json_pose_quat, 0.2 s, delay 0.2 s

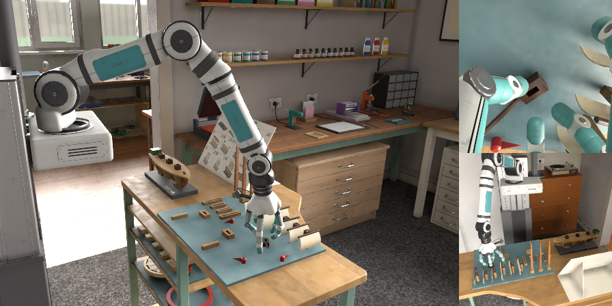R 603 -211 51, 15 3 -99, 89 -45 12, 33, tips 0 -25 146, 81 -26 147, 14 20 147, -14 20 147, -81 -27 147. Base. Camera -27 -1207 703, 42 85 -31, 90 -44 2
{"arm": {"position": [0.603, -0.211, 0.051], "rotation": [0.029, 0.847, 0.526, 0.071], "gripper": 0.033, "thumb": [0.000, -0.025, 0.146], "index": [0.081, -0.026, 0.147], "middle": [0.014, 0.020, 0.147], "ring": [-0.014, 0.020, 0.147], "little": [-0.081, -0.027, 0.147]}, "base": [0.000, 0.000, 0.000]}

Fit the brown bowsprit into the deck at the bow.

{"arm": {"position": [0.605, -0.211, 0.025], "rotation": [0.029, 0.852, 0.518, 0.070], "thumb": [0.000, -0.024, 0.146], "index": [0.081, -0.026, 0.146], "ring": [-0.014, 0.020, 0.146]}}
